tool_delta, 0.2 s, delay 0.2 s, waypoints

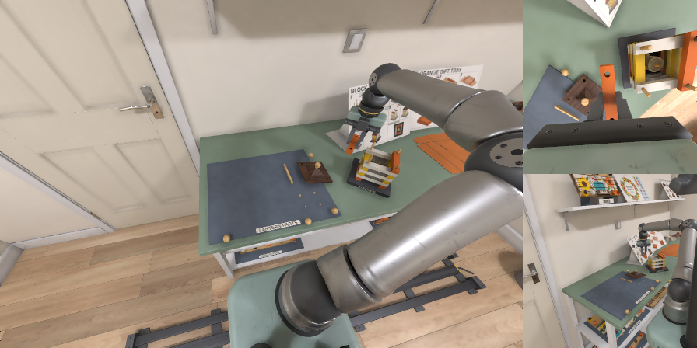R 349 419 524, 0 100 -1, 84 -1 -54, 21. Base. Camera 588, 0 75 66, 100 0 0

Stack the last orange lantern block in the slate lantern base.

R531573494501501494479 B500500500
